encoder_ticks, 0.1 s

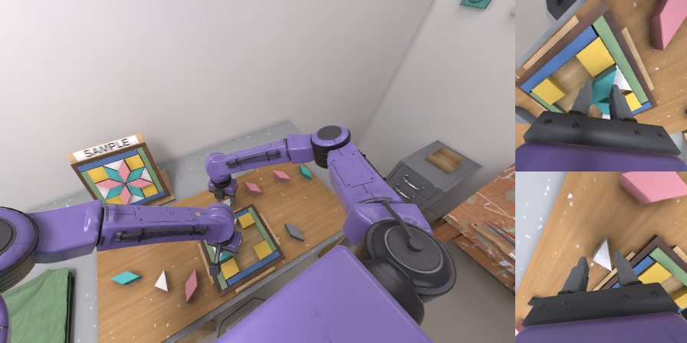R joints 82 36 75 89 -73 -83 -55, 520 -155 53, 0 0 -100, -72 -69 0, 48. L joints 105 -5 55 102 -65 -60 66, 338 -72 71, 0 -1 -100, 76 65 0, 33. Torso joints 808. Base. Camera 114 -42 719, 53 -34 -77, -54 -84 0
2979,2460,2897,3063,1215,1108,1425,48,3243,1992,2673,3212,1314,1361,2804,33,808,0,0,2048

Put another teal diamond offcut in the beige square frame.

2968,2454,2892,3053,1203,1123,1419,48,3226,1981,2654,3202,1294,1378,2806,0,808,0,0,2048
